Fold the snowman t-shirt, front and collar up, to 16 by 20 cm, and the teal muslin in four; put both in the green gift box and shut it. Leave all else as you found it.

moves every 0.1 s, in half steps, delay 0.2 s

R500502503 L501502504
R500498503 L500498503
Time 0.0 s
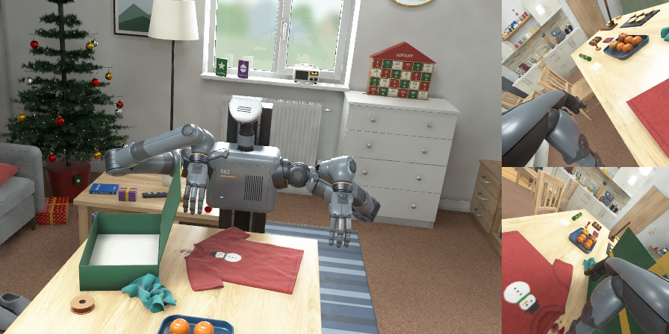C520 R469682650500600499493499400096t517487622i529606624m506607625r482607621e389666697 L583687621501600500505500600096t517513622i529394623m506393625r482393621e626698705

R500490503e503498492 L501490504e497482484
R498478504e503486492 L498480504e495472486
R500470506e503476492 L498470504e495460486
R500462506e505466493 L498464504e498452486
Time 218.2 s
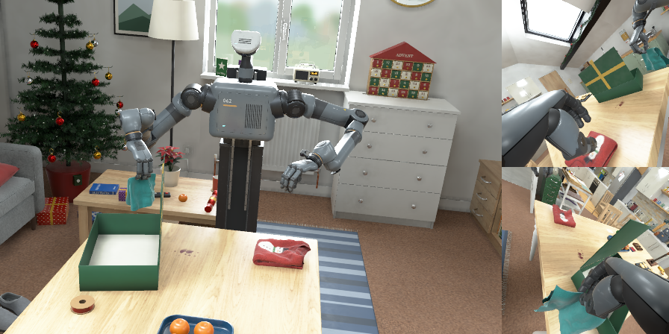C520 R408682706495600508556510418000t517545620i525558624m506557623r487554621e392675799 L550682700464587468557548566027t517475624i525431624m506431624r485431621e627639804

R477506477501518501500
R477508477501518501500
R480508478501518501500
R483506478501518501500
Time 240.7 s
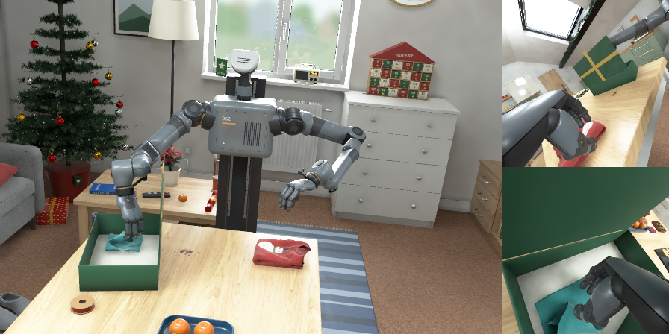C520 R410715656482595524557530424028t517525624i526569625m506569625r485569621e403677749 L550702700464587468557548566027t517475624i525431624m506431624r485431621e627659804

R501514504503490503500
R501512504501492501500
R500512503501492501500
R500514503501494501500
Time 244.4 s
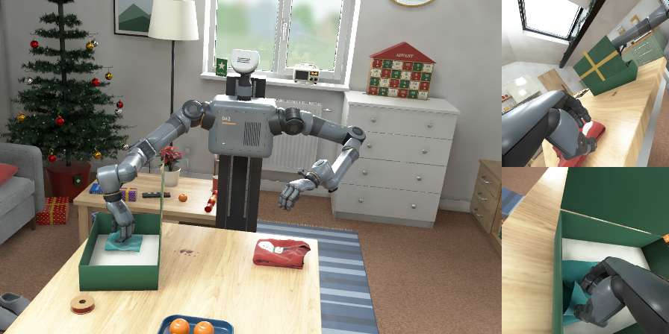C520 R397722664470594518581535452028t517525624i526569625m506569625r485569621e399676751 L550702700464587468557548566027t517475624i526431624m506431624r485431621e627659804

R499498501501492504500
R497498503503492503500
R497498503503492503500
R497500503503492503500
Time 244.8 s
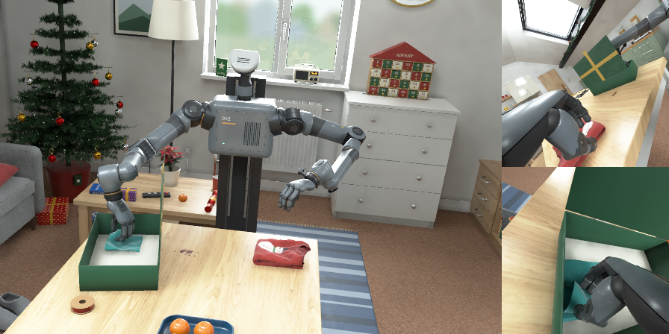C520 R396721664467593517582537457028t517525624i526569625m506569625r485569621e399675751 L550702700464587468557548566027t517475624i526431624m506431624r485431621e627659804

R497500503501492504500
R494500503500490503500
R494500503501490501500
R496500501501490501500
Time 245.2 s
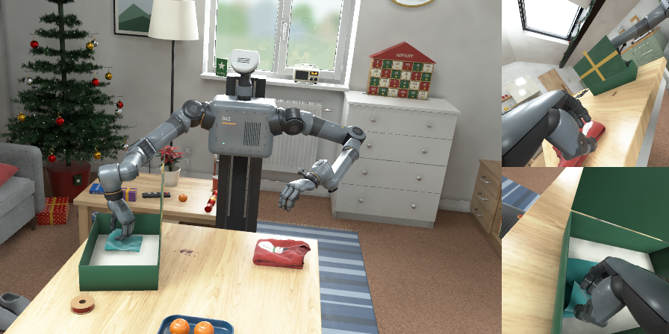C520 R395721665463592516584540463028t517525624i526569625m506569625r485569621e399674750 L550702700464587468557548566027t517475624i526431624m506431624r485431621e627659804

R494500500500488503500
R491500502500488503500
R491500502501488501500
R490502501501488501500
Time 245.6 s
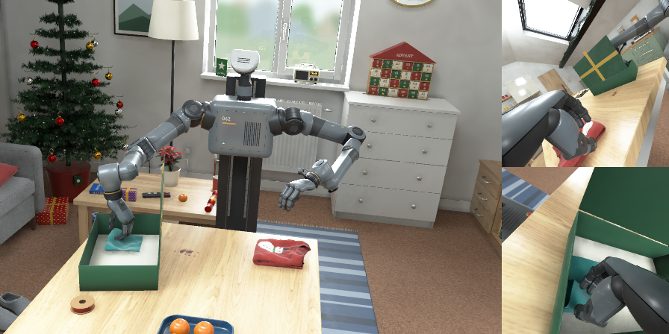C520 R393720665460591512586542472028t517525624i526569625m506569625r485569621e399673750 L550702700464587468557548566027t517475624i525431624m506431624r485431621e627659804

R489502502500488503500
R489502502500488503500
R486502502501488501500
R483502499500488500500
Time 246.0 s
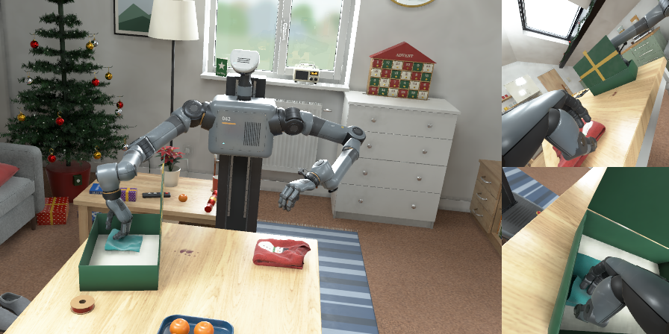C520 R391720665458590509588543479028t517525624i526569625m506569625r485569621e399672750 L550702700464587468557548566027t517475624i526431624m506431624r485431621e627659804

R483502499500488500500
R485502498500490500500
R490494495500494497500
R497482494499498496500
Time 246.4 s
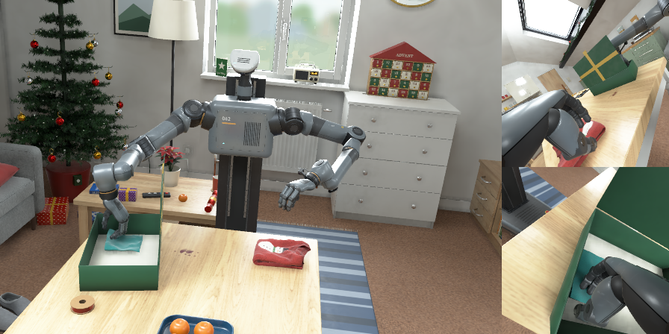C520 R387720665457590506589543487028t517525624i526569625m506569625r485569621e399671748 L550702700464587468557548566027t517475624i526431624m506431624r485431621e627659804

R502474496500500494500
R500470497499500493500
R500470497499500493500
R501474499499502493500
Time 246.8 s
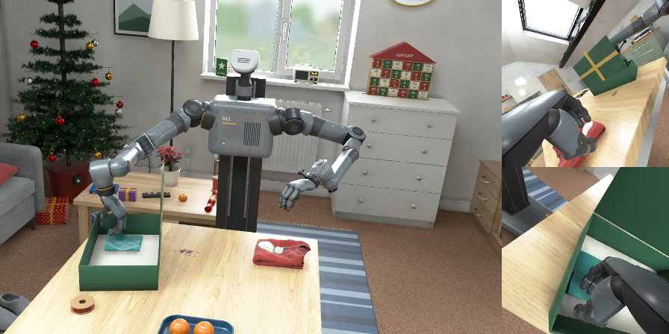C520 R387715664461592505591539488028t517525624i526569625m506569625r485569621e399668747 L550702700464587468557548566027t517475624i526431624m506431624r485431621e627659804

R503476497499504493500
R503478497500504494500
R501478499499506496500
R503480500499506496500
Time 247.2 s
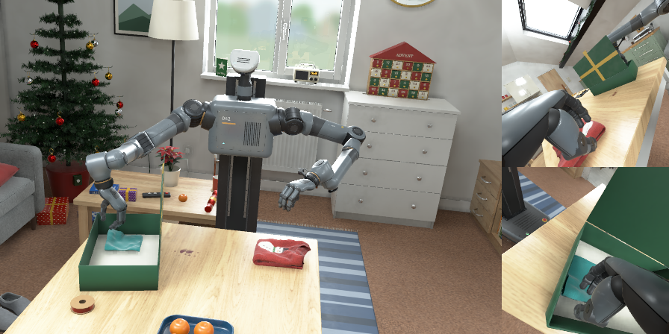C520 R388709664466594505593534486028t517525624i526569625m506569625r485569621e398666746 L550702700464587468557548566027t517475624i526431624m506431624r485431621e627659804

R503482500500506494500
R503482497499508496500
R501486499499508496500
R503488500500506497500
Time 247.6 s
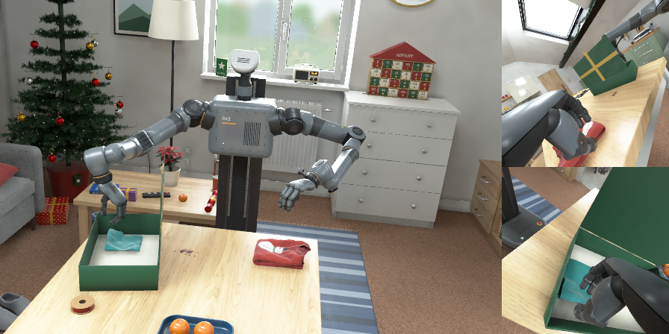C520 R389704663470595506593531480028t517525624i526569625m506569625r485569621e398665747 L550702700464587468557548566027t517475624i526431624m506431624r485431621e627659804

hold
hold
hold
R499488511499500496500
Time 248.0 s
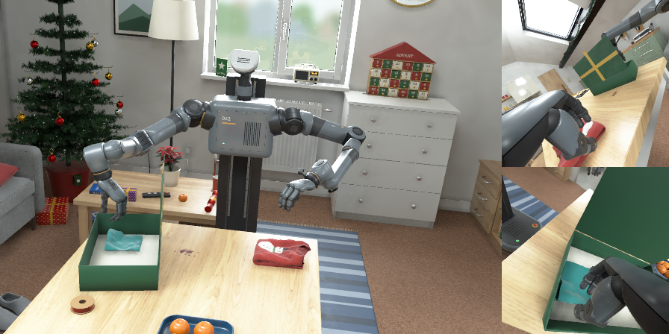C520 R389702663471595507593530478028t517525624i526569625m506569625r485569621e397665747 L550702700464587468557548566027t517475624i525431624m506431624r485431621e627659804

R500474524498500491500t500499500i500501500m500501500r500501500
R501466531498500489500
R502466533498500489500t500498500i500502500e473498527
R504468534498502489500i500501500m500501500r500501500e465492536
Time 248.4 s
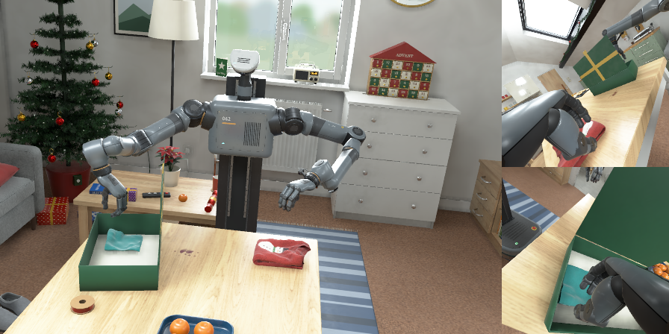C520 R390697668476597505594524478029t517524624i526570625m506570625r485570621e394666751 L550702700464587468557548566027t517475624i526431624m506431624r485431621e627659804

R505470539498502489500t500498500i500501500m500501500r500501500e462488542
R506476543498502489500m500501500r500501500e466492543
R509482546498502489500i500501500m500502500r500502500e469494549
R515486553498502489500t500499500i500501500e470502556
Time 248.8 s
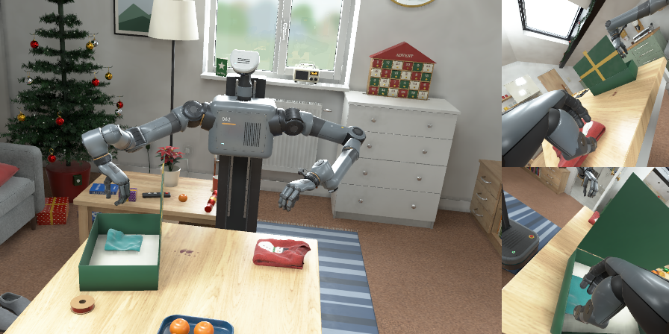C520 R391690676484599503596516476032t517522624i526571625m506571625r485571621e386665760 L550702700464587468557548566027t517475624i526431624m506431624r485431621e627659804

R519490561498502489500t500498500i500502500m500502500e471506561
R526492565498504489500r500501500
R530490567498504489500t500498500i500502500m500501500r500501500
R536494564499504490500r500501500
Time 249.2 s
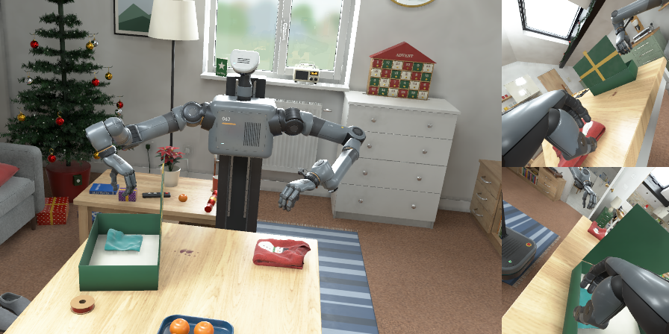C520 R396687689492600501596508474035t517521624i526573625m506573625r485573621e380667775 L550702700464587468557548566027t517475624i525431624m506431624r485431621e627659804

R541496560499504490500i500501500m500501500r500502500
R545498551499504490500t500499500i500501500m500501500
R550502544499504490500t500498500i500502500m500502500r500502500
R557502537499504490500
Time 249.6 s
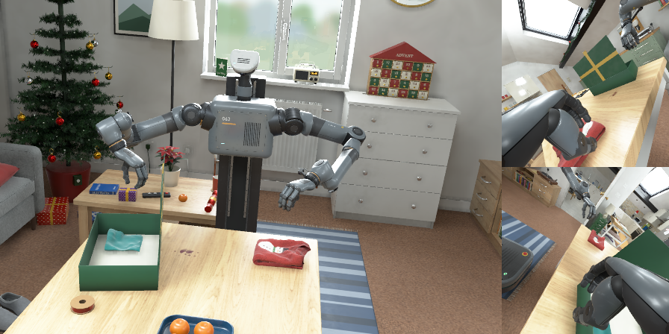C520 R405686702499600500596501471038t517520624i526574625m506574625r485575621e378671788 L550702700464587468557548566027t517475624i526431624m506431624r485431621e627659804

R565502533498504491500t500498500m500502500r500501500
R571502528499504493500i500501500r500501500
R575502524499504493500t500498500i500501500m500502500r500502500
R574502517499502493500i500501500m500501500
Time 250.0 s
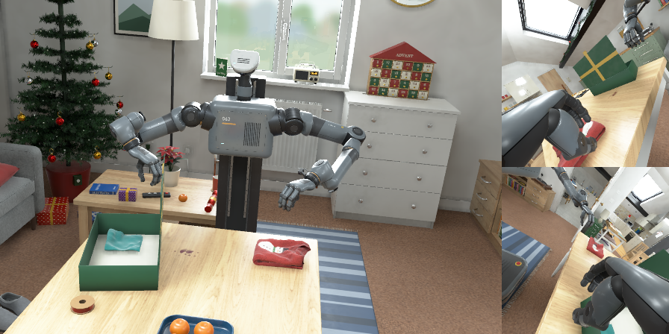C520 R422686710506600498595494468042t516518624i526576625m506576625r485576621e379676795 L550702700464587468557548566027t517475624i526431624m506431624r485431621e627659804

R573502510498502491500t500498500i500502500m500501500
R571504501496504493500
R567504497496506493500m500501500r500501500
R563506495498504491500
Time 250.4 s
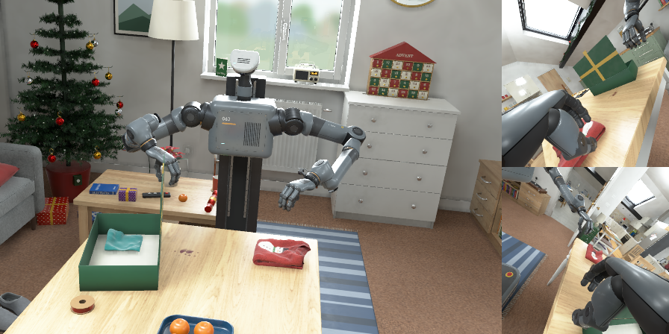C520 R436686712510599496593489466045t516516624i526577625m506577625r485577621e381679795 L550702700464587468557548566027t517475624i526431624m506431624r485431621e627659804

R561508494498504491500t500499500i500501500m500501500r500502500
R558510493496504493500m500501500r500501500
R554512492496506493500t500499500i500501500m500501500r500501500
R554512489496506493500
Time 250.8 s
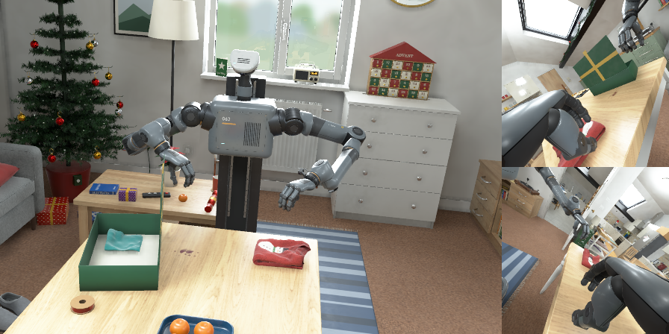C520 R450687710515599494592484463047t516515624i526578625m506578625r485579621e382681792 L550702700464587468557548566027t517475624i526431624m506431624r485431621e627659804

R550510487496504493500t500499500i500501500m500501500r500501500
R547512487497504494500
R543512485497504494500t501499500i500501500m500501500r500501500
R539510484497504494500
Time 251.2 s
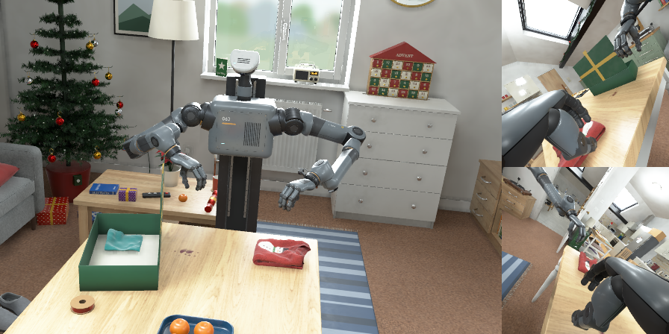C520 R461689707519598491589479460048t516515624i526579625m506579625r485580621e385683788 L550702700464587468557548566027t517475624i526431624m506431624r485431621e627659804

R535510485497504494500
R520506493t500499500
R506504497
hold
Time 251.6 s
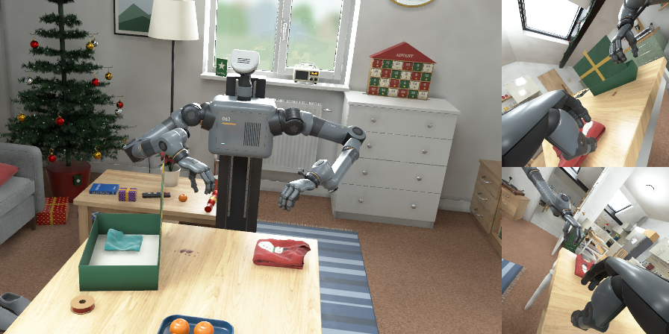C520 R468691704523597490587475458049t517514624i527580625m506580625r484580621e387685784 L550702700464587468557548566027t517475624i526431624m506431624r485431621e627659804

hold
B500500501
B500500508
B500500522
R501502501 B500500539
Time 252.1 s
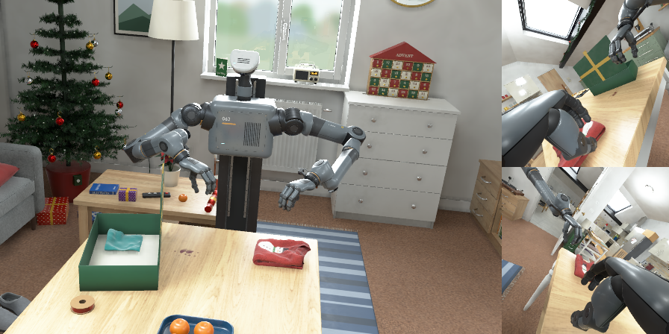C520 R470691704523597490588475459050t517513624i527580625m506580625r484580621e387686784 L551702701464587467556548567027t517475624i526431624m506431624r485431621e627659805

B500500553
R503502500 L504504502 B500500563
R503502500 B500500568
B500500571
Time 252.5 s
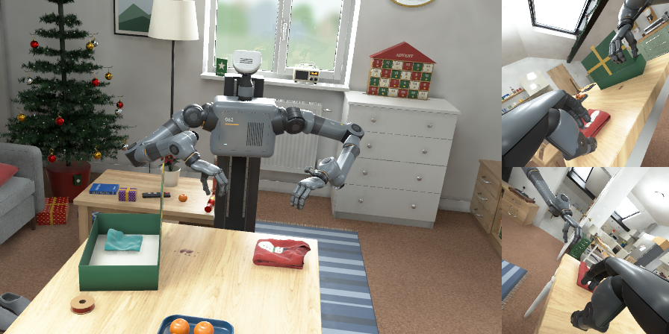C520 R486691701524597493593475472050t517513624i527580625m506580625r484580621e393686768 L567702709469587463547548574027t517475624i526431624m506431624r485431621e627659824

B500500569
B500500563
B500500556
B500500544
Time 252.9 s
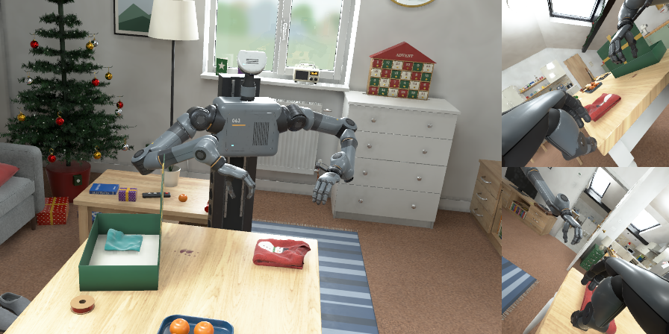C520 R511691700525597498596475492050t517513624i527580625m506580625r484580621e406686746 L588702725478587457530548582027t517475624i526431624m506431624r485431621e623659850

L499502499 B500500529
B500500513
R496502498 L497502497
hold
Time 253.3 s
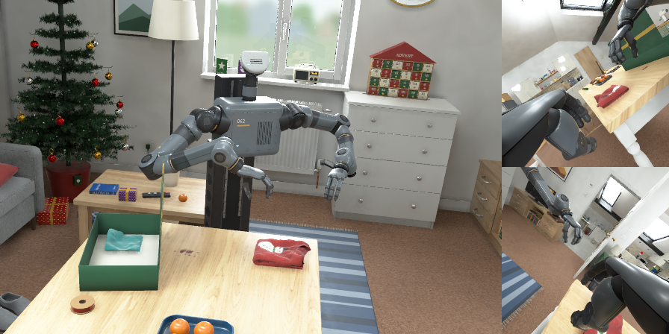C520 R522691702525597501597475502050t517513624i527580625m506580625r484580621e413686737 L597702735482587455522548585027t517475624i526431624m506431624r485431621e619659862

hold
hold
hold
Re507506499
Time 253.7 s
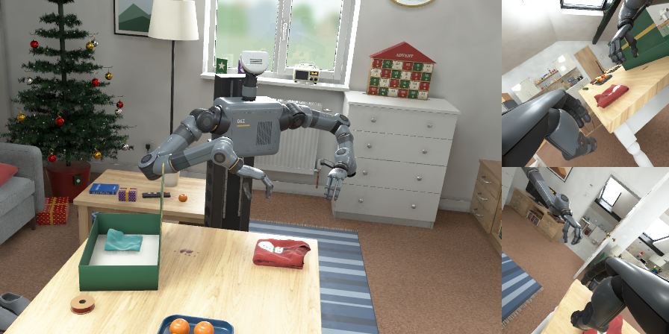C520 R521691702525597501597475501050t517513624i527580625m506580625r484580621e413686737 L596702734482587455522548585027t517475624i526431624m506431624r485431621e619659861

Re524528506
Re539548514
Re549552515
Re553550517
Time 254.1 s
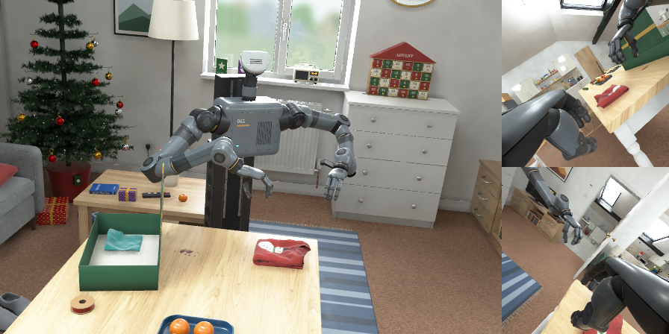C520 R521691702525597501597475501050t517513624i527580625m506580625r484580621e417692740 L596702734482587455522548585027t517475624i526431624m506431624r485431621e619659861

Re559548517
Re561544518
Re559536515
Re538520506
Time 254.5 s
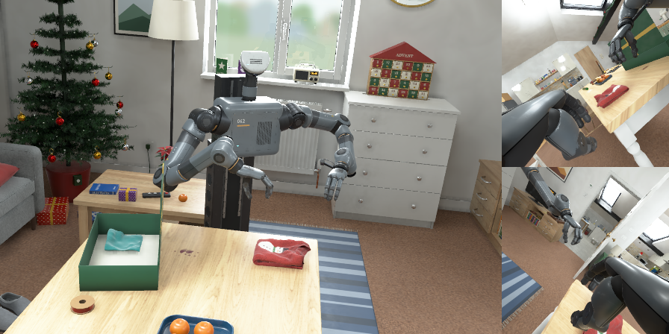C520 R521691702525597501597475501050t517513624i527580625m506580625r484580621e429703745 L596702734482587455522548585027t517475624i526431624m506431624r485431621e619659861

hold
hold
R501506489500502497500
R504510478
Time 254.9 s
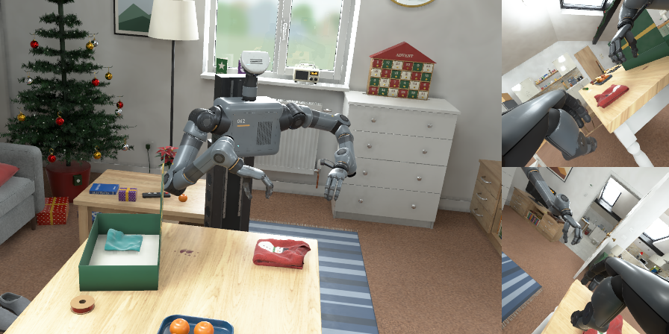C520 R521691702525597501597475501050t517513624i527580625m506580625r484580621e434706747 L596702734482587455522548585027t517475624i526431624m506431624r485431621e619659861

R507514469500504494500
R508514466499504493500
R506516465499504493500
R506518462499504493500
